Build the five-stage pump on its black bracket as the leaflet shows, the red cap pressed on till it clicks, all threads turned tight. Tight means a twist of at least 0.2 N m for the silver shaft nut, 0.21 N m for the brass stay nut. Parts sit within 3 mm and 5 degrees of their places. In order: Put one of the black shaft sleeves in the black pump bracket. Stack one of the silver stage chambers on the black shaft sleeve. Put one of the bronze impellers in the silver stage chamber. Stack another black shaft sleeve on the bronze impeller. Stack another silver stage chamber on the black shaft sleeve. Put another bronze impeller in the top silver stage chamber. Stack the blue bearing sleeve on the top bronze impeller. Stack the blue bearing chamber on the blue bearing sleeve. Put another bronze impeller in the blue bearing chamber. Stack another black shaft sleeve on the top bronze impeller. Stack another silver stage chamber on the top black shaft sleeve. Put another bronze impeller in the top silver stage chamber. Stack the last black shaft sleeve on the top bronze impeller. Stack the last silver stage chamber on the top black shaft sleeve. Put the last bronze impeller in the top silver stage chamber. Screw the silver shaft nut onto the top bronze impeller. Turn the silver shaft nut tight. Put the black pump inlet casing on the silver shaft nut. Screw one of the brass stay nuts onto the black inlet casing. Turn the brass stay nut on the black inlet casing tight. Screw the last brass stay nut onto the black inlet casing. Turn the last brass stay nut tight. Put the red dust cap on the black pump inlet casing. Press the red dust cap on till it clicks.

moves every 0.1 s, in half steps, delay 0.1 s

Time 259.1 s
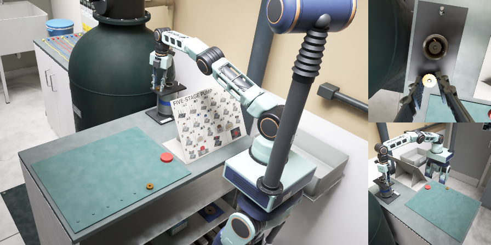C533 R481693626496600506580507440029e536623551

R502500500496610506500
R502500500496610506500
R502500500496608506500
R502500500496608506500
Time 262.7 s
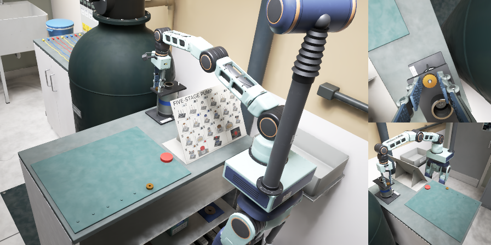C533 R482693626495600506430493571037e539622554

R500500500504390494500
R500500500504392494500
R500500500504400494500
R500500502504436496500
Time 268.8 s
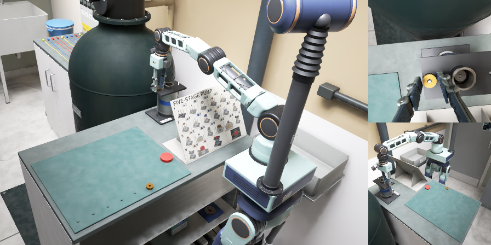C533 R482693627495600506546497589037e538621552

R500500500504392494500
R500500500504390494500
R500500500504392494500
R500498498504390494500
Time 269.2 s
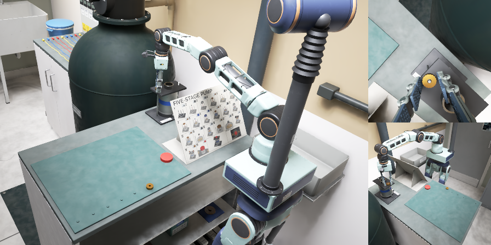C533 R482693627495600506465493593037e539621553

R500500500504392494500
R500500500504392494500
R500500500506392495500
R500500500506392495500
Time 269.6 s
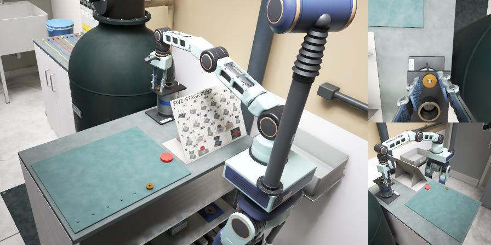C533 R482693626495600505407494536037e540621554

R500498500504400494500
R500500502502438496500
R500502500500478498500
R500500498500496500500
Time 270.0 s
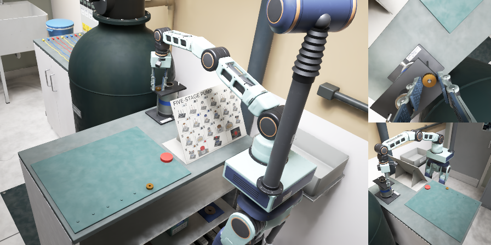C533 R482693627496600506402497480037e541621555

R500500500500500500488
hold
hold
hold
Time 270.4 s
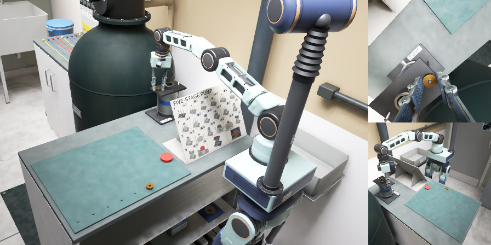C533 R482693626496600506403497478029e541622555

hold
R500500500500500500494
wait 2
R500500500498548504500
R500500500497594506500
R500500500496608506500
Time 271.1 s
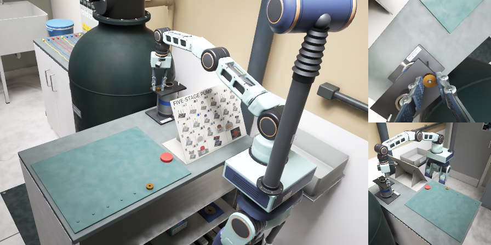C533 R482693626495600506400495503029e540621554

R500500500496608506500
R500500500496608506500
R500500500495610508500
R500500500495610508500
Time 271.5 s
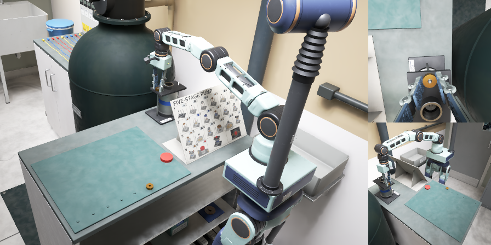C533 R482693626496600506435493576029e539621553

R500500500496610506500
R500500500496610506500
R500500500496610506500
R500498500494610505500
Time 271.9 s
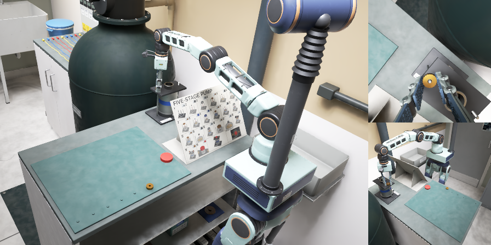C533 R482694627495600506513494599029e538621552

R500498500494608505500
R500498500496610506500
R500498500496610506500
R500498500495608508500e491498491
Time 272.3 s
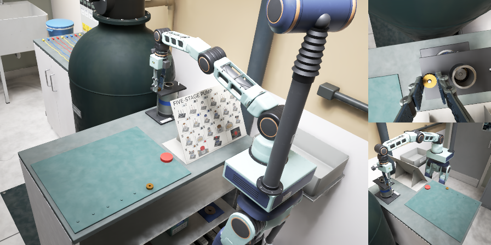C533 R482694626496600506582500557029e537623552

R500498500495610508500
R500498500495612508500
R500498500497604508500
R500498500497578508500
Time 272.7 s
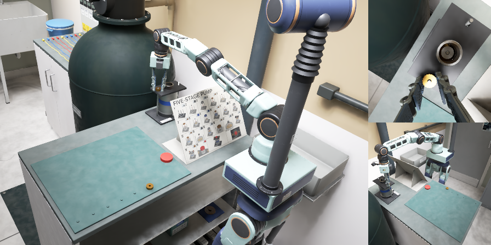C533 R481694626497600506598504479029e535624551

R500498502499554506500
R500498502499540506500
R500498502500536504500
R500498500500536504500
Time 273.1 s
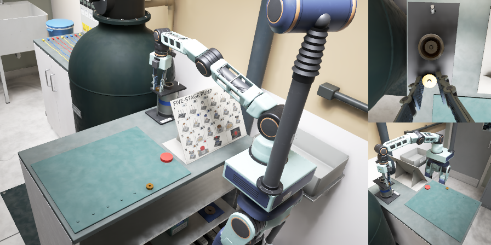C533 R481694626496600505581507441029e535624551

R500498500500540504500
R500498500498568504500
R500498500496596506500
R500498500496604506500
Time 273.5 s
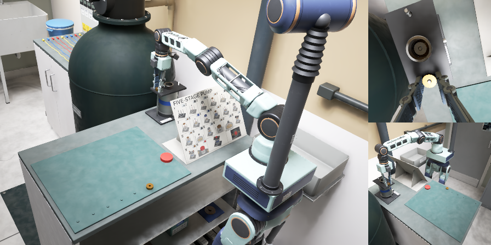C533 R481694626496600506547507412029e535623550

R500498500496608506500
R500500500496610506500
R500498500496600506500
R500498500498564504500
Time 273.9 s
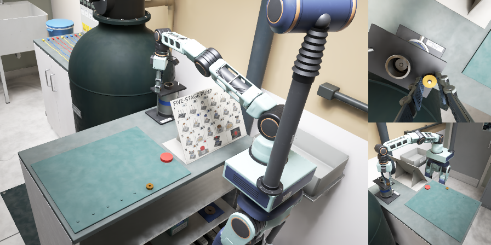C533 R482694626495600506468504405029e534624550

R500498500500522500510
R500498500500504500508
hold
hold
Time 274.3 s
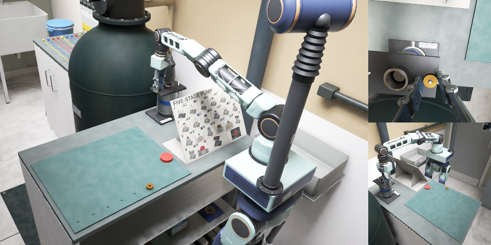C533 R482693627496600506451503413037e534623549

R500502500500492500500
R500502502502454498500
R502500500504412496500
R502500500504394494500
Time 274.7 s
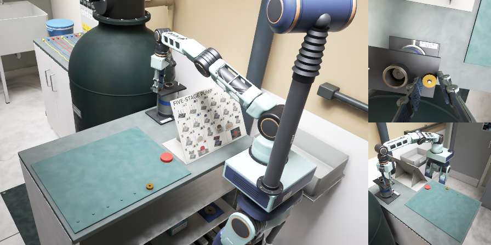C533 R481694627495600506473504404037e534623549

R500500500504390494500
R498500500504392494500
R500500500504398494500
R502500500502436496500
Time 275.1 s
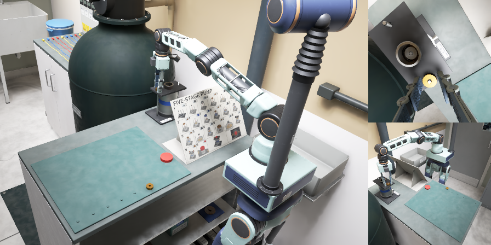C533 R481694626495600506553507416037e535623551

hold
R498500500500496500500
R498500500500500500488
hold
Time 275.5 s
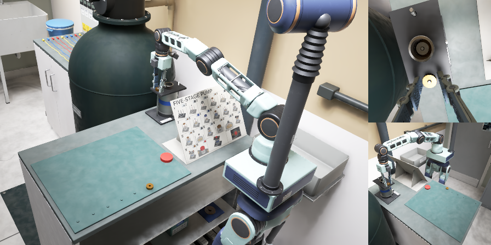C533 R481694627496600506568507427037e535623551

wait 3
R500500500500500500494
hold
hold
R500500500500542504500
